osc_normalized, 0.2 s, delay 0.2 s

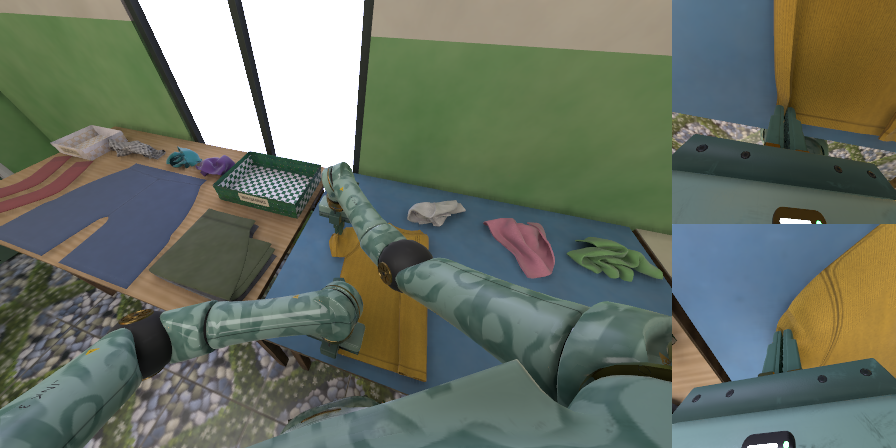R 596 -145 810, 1 -2 -100, -55 -83 1, 2. L 273 -50 800, 0 1 -100, -54 -84 -1, 4. Base. Head -14 49. Camera 140 -19 1377, 64 -16 -75, -25 -97 0

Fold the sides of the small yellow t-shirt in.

[-0.048, -0.077, 0.115, 0.046, -0.031, 0.001, 0.96, -0.013, -0.021, 0.024, 0.014, -0.018, 0.000, 0.96, 0.000, 0.000, 0.000, 0.000, 0.000]
